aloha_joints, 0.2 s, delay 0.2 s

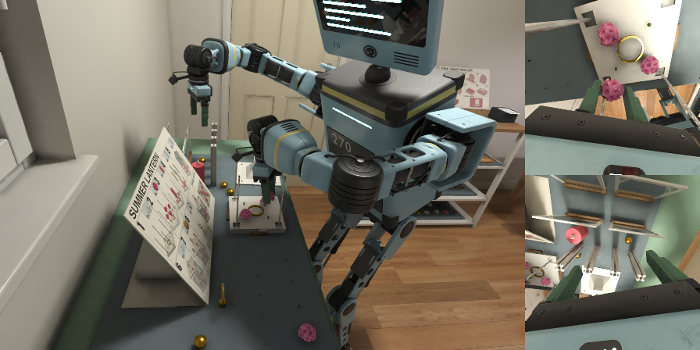R joints 136 63 -106 96 -78 95 -148, 484 -401 1092, 1 1 -100, 0 -100 -1, 110. L joints 108 9 -90 96 94 -98 41, 400 -6 981, -12 13 -98, -73 -69 0, 39. Torso joints 459. Base. Camera 827 648 1514, -45 -73 -51, -88 47 8
[1.883, 0.152, -1.563, 1.669, 1.648, -1.713, 0.709, 0.35, 2.367, 1.103, -1.858, 1.673, -1.362, 1.658, -2.590, 1.00, 0.459, 0.000, 0.000, 0.000]

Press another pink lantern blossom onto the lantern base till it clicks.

[1.807, 0.145, -1.615, 1.664, 1.569, -1.654, 0.711, 0.23, 2.367, 1.104, -1.858, 1.673, -1.362, 1.657, -2.590, 1.00, 0.459, 0.000, 0.000, 0.000]
